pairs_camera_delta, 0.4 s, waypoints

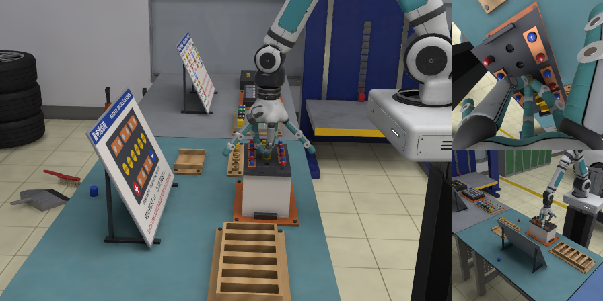R 108 3 1519, -1 94 35, -12 -35 93, 5, tips 0 -5 146, 113 -37 129, 7 11 146, -6 12 146, -113 -37 129. Base. Camera 684, 1 -94 -34

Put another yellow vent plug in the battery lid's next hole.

position x=+0 y=+2 z=+3 rotation rx=-0.5 ry=+45.9 rz=+16.8 grip=-5 thumb thumb_x=+0 thumb_y=+16 thumb_z=-11 index index_x=+0 index_y=+0 index_z=+0 middle middle_x=-7 middle_y=-10 middle_z=-7 ring ring_x=+5 ring_y=-11 ring_z=-6 little little_x=+0 little_y=+0 little_z=+0 | base forward=+0 left=+0 turn_left=+0.0
